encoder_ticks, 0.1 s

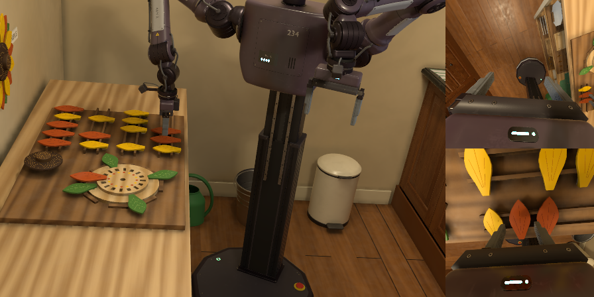R joints 38 116 -97 140 -35 -22 -15, 142 -379 87, 0 0 -100, -90 -44 0, 62. L joints -27 144 43 106 -77 45 143, 454 235 422, 0 0 -100, 0 -100 0, 110. Torso joints 860. Base. Camera 1788 412 980, -84 -29 -46, -37 92 10
2484,3372,949,3645,1648,1798,1878,62,1744,3684,2535,3249,1175,2555,3681,110,860,0,0,2048

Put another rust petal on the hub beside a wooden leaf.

2479,3359,940,3634,1662,1793,1872,62,1744,3683,2535,3249,1176,2554,3681,110,860,0,0,2048
